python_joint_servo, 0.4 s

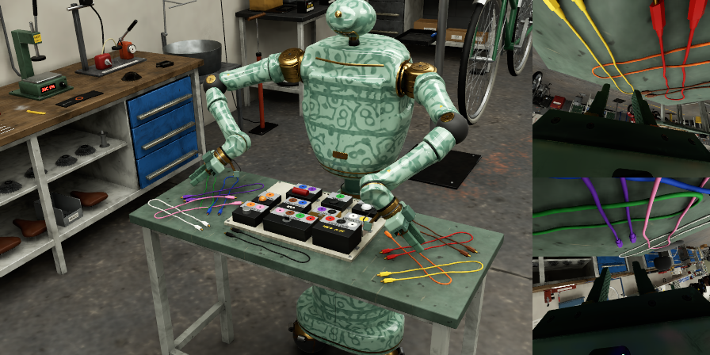R joints 66 67 -103 117 39 -103 -25, 443 -441 930, 57 -59 -57, 72 69 1, 40. L joints 85 42 -110 80 104 -120 9, 480 419 934, -14 64 -75, -97 -23 -1, 40. Torso joints 394. Base. Camera 1938 888 1877, -75 -51 -43, -54 84 -5
right.servo_j([1.159, 1.165, -1.805, 2.040, 0.682, -1.804, -0.442])
right.gripper.move(0.040)
left.servo_j([1.487, 0.727, -1.923, 1.397, 1.821, -2.089, 0.158])
left.gripper.move(0.040)
torso.move(0.394)
base.move(0.000, 0.000, 0.000)

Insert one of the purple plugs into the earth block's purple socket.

right.servo_j([1.155, 1.149, -1.815, 1.973, 0.639, -1.725, -0.477])
right.gripper.move(0.021)
left.servo_j([1.483, 0.764, -1.915, 1.487, 1.698, -2.050, 0.081])
